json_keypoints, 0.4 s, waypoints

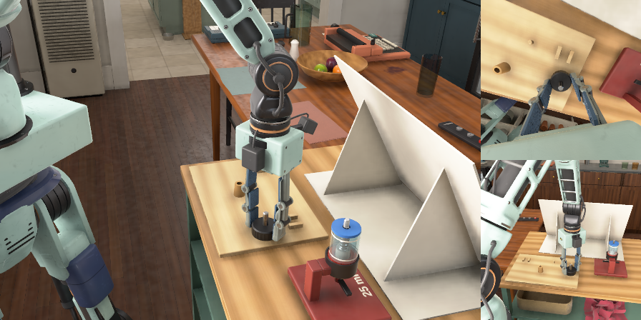R 460 201 35, 0 0 -100, 98 -17 0, 47. Base. Camera 770 -431 566, -43 75 -50, 87 50 1
{"arm": {"points": [459.9, 201.2, 154.8, 426.6, 206.6, 34.9, 492.6, 194.9, 34.7]}, "base": [0.0, 0.0, 0.000]}

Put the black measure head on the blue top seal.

{"arm": {"points": [460.1, 201.4, 192.1, 429.6, 206.3, 72.2, 489.9, 195.6, 72.1]}}
